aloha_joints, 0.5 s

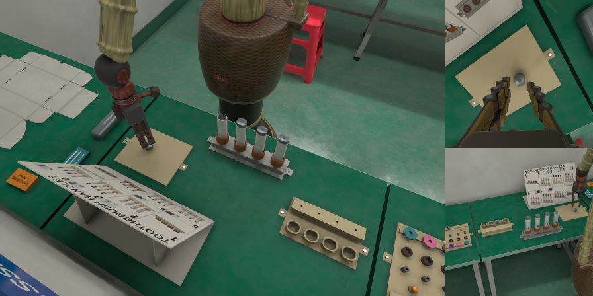R joints 7 25 38 86 1 31 20, 587 -66 77, -1 1 -100, -47 -88 0, 34. Torso joints 298. Base. Camera 895 423 787, -47 -29 -84, -50 86 -2
[0.123, 0.438, 0.671, 1.504, 0.015, 0.534, 0.357, 0.26, 0.298, 0.000, 0.000, 0.000]

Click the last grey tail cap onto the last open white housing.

[0.125, 0.469, 0.682, 1.487, 0.009, 0.505, 0.370, 0.26, 0.298, 0.000, 0.000, 0.000]
